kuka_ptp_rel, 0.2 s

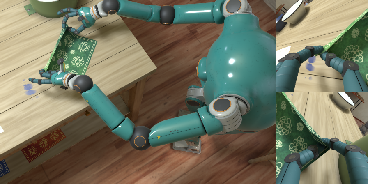R joints 81 20 -10 72 25 -60 56, 797 -59 937, 80 34 -49, 59 -60 54, 21, tips 0 -3 142, 12 4 141, -12 66 146. L joints 83 45 -33 72 43 -49 73, 813 181 932, 83 -24 -50, -52 -67 -53, 22, tips 0 3 142, 12 -5 144, -12 -66 146. Torso joints 388. Camera 390 662 2124, 2 -38 -92, -97 -22 7

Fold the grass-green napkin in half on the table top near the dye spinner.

R: PTP_REL {A1 -0.03, A2 -0.01, A3 0.00, A4 0.32, A5 -0.08, A6 -0.27, A7 0.14}
R: GRIP(6.3)
L: PTP_REL {A1 0.09, A2 0.01, A3 0.03, A4 0.03, A5 0.02, A6 -0.12, A7 0.01}
L: GRIP(17.9)
